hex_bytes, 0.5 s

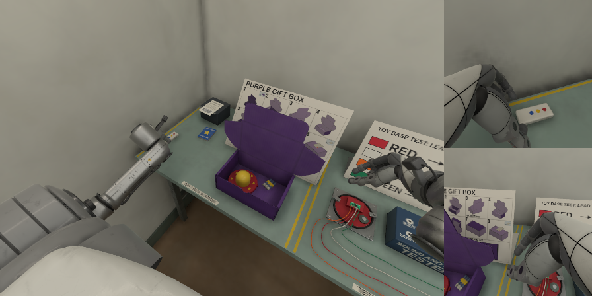R 350 421 310, -44 82 36, 63 0 78, 10, tips 15 32 135, 16 69 135, 7 47 80, -10 44 71. L -264 607 663, 35 81 46, 79 0 -61, 30, tips 14 -19 123, 16 -82 123, 7 -47 80, -11 -44 71. Base. Head 33 46. Camera 659, 0 72 70, 100 0 0

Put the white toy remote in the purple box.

8028037FF800800800E5F80080080080080080080080080080080080085C7B69E8800800800B75800800800800800800800800800800800800800800800800800
